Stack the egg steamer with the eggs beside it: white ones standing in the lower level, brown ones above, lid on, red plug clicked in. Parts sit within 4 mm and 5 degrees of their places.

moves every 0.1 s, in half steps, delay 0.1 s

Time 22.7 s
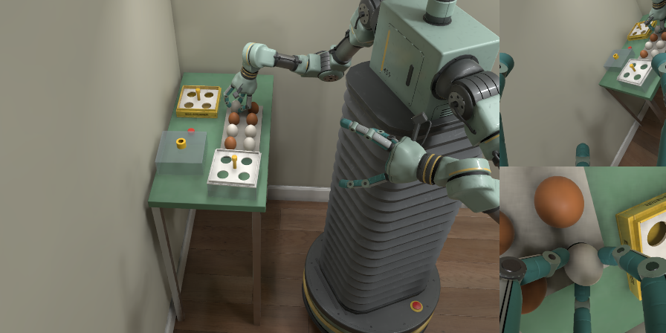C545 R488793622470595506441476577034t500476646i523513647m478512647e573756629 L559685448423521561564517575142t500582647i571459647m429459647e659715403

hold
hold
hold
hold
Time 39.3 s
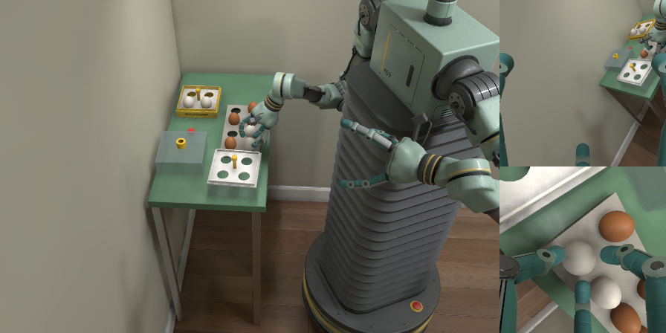C545 R502790572455589497465485592042t500471646i525515646m475514647e584768603 L559685447423521561564517575142t500582647i571459647m429459647e659715403

R500516502e500496514
hold
hold
hold
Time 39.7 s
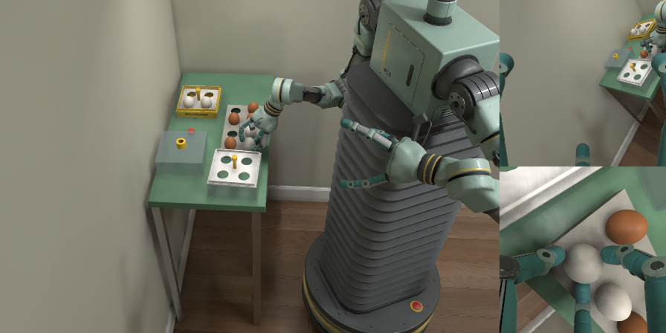C545 R501794572455589497465485592042t500471646i525515646m475514647e585768606 L559685447423521561564517575142t500582647i571459647m429459647e659715403

Ri500499500
hold
Rt500504500i496497500m504498500
hold
Ri501500500m504498500
R500500502t500504501m500501500
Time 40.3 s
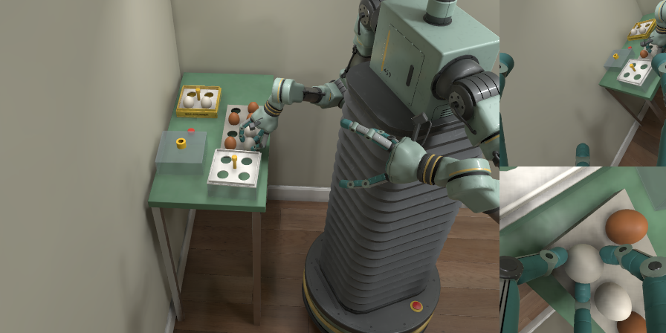C545 R501794572455589497465485592038t500474646i525514647m477513647e585768606 L559685447423521561564517575142t500582647i571459647m429459647e659715403

Rt500501500i497498499m503499499
Rt500503498i491495497m507496497
Rt500505497i488493496m510493496
Rt500505498i491495497m509495497
R502484502
R502458502i490495497m509496497
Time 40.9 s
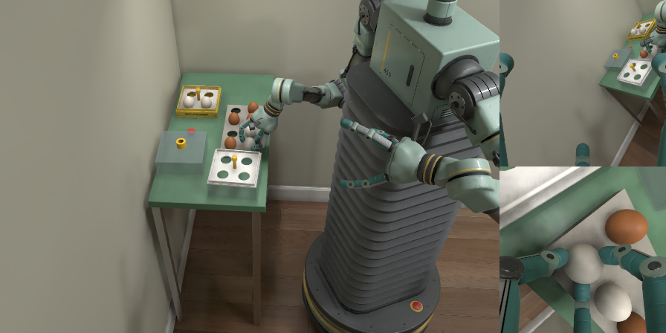C545 R501794572455589497465485592036t500475646i523513646m478512646e584768606 L559685447423521561564517575142t500582647i571459647m429459647e659715403

R494428511500504500500t500506498m510496496
R481406527500508500500
R461410552500512500500t500507498i489494496m510495496e436494459
R440436579500514498500t500508497i488494495m511495495e428486496
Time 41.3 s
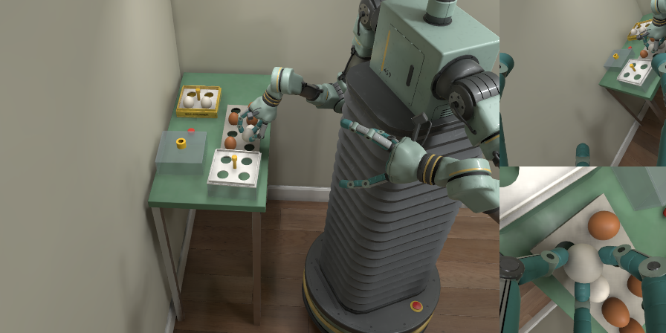C545 R499783574455589499467485593035t500475646i523513647m478512646e581768601 L559685447423521561564517575142t500582647i571459647m429459647e659715403

R424464601500516498500e428476532
R418480614500516498500m511495496e431470551
R418484616500516500500e435466558
R418484614500516500500e437462558
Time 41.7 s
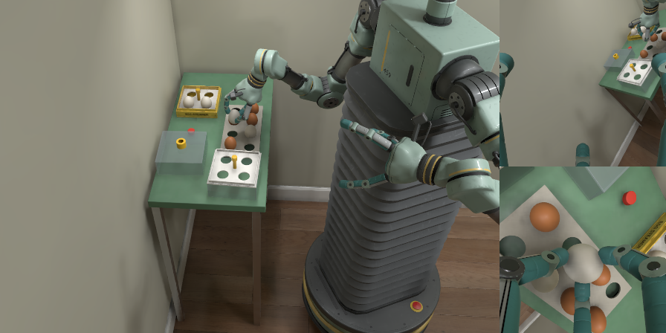C545 R487776591456590503475485596035t500475646i523513647m479512646e569765603 L559685447423521561564517575142t500582647i571459647m429459647e659715403

R418484612500516500500
R416484612500516500500
R416484614500516500500
R416484614500516500500
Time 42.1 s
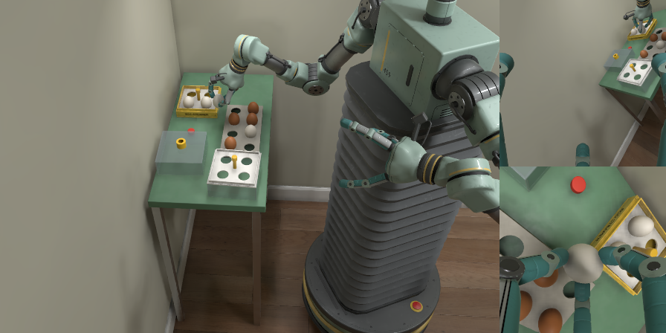C545 R472774610457590507484485598035t500475646i523513646m478512646e559758613 L559685447423521561564517575142t500582647i571459647m429459647e659715403

R418484614500516500500
R418486612500516500500
R418486612500516500500
R418490612500516500500
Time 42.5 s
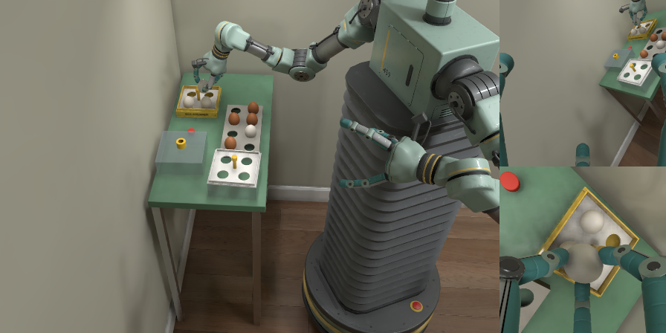C545 R457773629459591510493486599035t500475646i523513646m478512646e548749620 L559685448423521561564517575142t500582647i571459647m429459647e659715403

R429512600500516500500
R445552576500516500500
R466582547500514500500i489493495
R486588524502510500500
